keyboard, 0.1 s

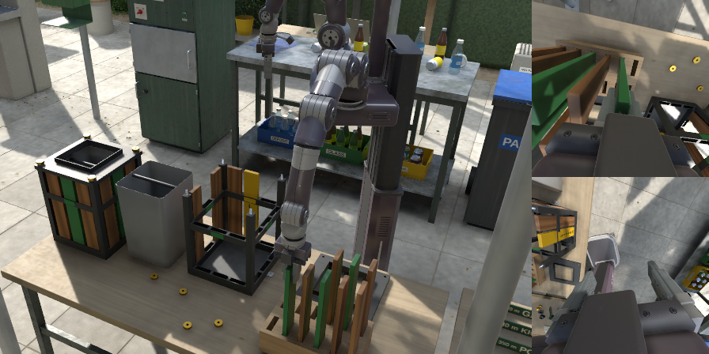R 22 705 2001, 0 100 0, -1 0 100, 94. L 95 1016 1138, 1 100 0, -90 1 44, 20. Base. Camera 1323, 1 51 86, 100 -2 0

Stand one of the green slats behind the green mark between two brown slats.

L> r7 x20
